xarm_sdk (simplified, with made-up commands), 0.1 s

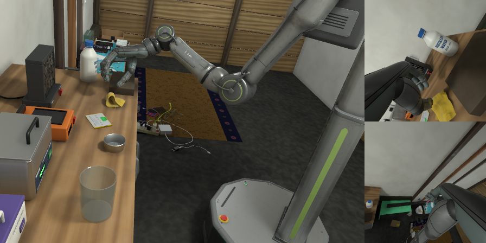R 674 -22 1724, 0 0 -100, 100 0 0, 114, tips 18 -13 147, 25 124 148, 5 125 149, -15 125 145, -33 123 122. L 672 431 879, -1 53 -85, -87 -42 -25, 29, tips 18 -32 148, 25 -79 149, 5 -79 149, -15 -80 145, -33 -83 130. Camera -11 1275 1365, 36 -79 -50, -85 -49 17
right.set_servo_cartesian([673.6, -22.3, 1724.4, -179.8, 0.1, 89.9])
right.set_gripper_position(850)
right.move_thumb(17.7, -12.7, 147.0)
right.move_index(25.1, 124.1, 148.4)
right.move_middle(4.7, 124.7, 149.1)
right.move_ring(-14.9, 125.1, 144.7)
right.move_little(-33.4, 123.0, 122.4)
left.set_servo_cartesian([671.8, 430.8, 879.0, -163.5, 28.1, -56.7])
left.set_gripper_position(218)
left.move_thumb(17.5, -32.0, 147.8)
left.move_index(24.7, -78.9, 148.7)
left.move_middle(4.5, -79.2, 149.1)
left.move_ring(-14.8, -79.8, 144.6)
left.move_little(-32.5, -82.6, 130.2)

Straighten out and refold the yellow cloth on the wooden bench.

right.set_servo_cartesian([673.3, -21.9, 1724.7, -179.8, 0.1, 89.9])
right.move_thumb(17.7, -12.6, 147.0)
left.set_servo_cartesian([666.3, 436.2, 877.7, -167.7, 21.8, -58.4])
left.set_gripper_position(351)
left.move_thumb(17.5, -21.9, 147.8)
left.move_index(24.7, -89.1, 148.8)
left.move_middle(4.5, -89.3, 149.1)
left.move_ring(-14.8, -90.0, 144.6)
left.move_little(-32.5, -92.7, 130.2)
